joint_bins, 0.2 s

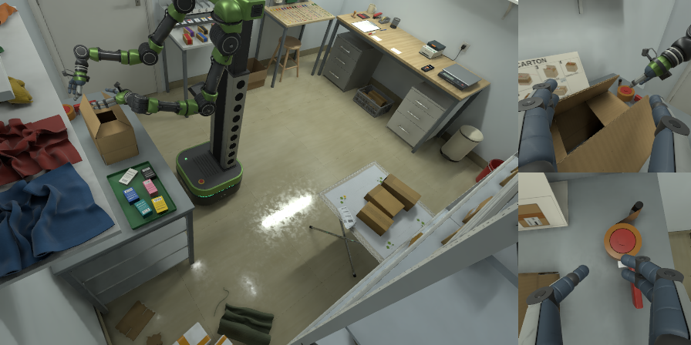R joints 14 29 71 46 -84 66, 740 -284 176, 52 0 -86, 1 -100 0, 45, tips 0 -31 145, 12 31 146, -12 32 146. L joints -7 9 101 71 -78 29, 638 -21 315, 77 -60 -23, -62 -78 -8, 126, tips 0 75 145, 12 -74 147, -12 -74 146. Torso joints 715. Base. Camera 809 1331 1333, -46 -43 -77, -81 57 16

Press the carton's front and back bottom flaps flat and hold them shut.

140 116 127 138 135 101 101 128 126 129 128 130 128 128 130 128 131 137 106 135 114 111 255 128 128 128 128 128 128 128 128 128 128 128 128 128
